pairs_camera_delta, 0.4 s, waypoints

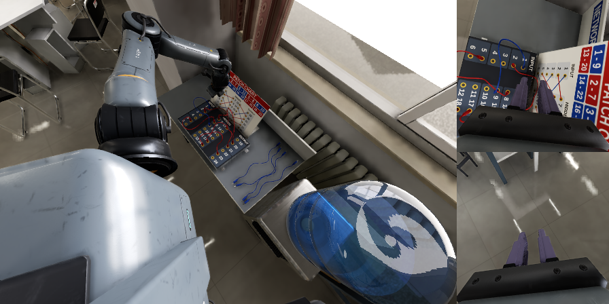R -430 471 810, -51 40 77, -29 -92 28, 24. L -83 -344 895, -22 -5 97, 76 -63 14, 24. Base. Head 74 69. Camera 1746, 0 -36 -93

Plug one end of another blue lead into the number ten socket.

R: position x=+1 y=+1 z=+0 | L: position x=+78 y=+5 z=-64 rotation rx=+1.3 ry=+12.9 rz=-17.9 | base forward=+0 left=-1 turn_left=+0.0 | head pan=-0.2 tilt=+0.0
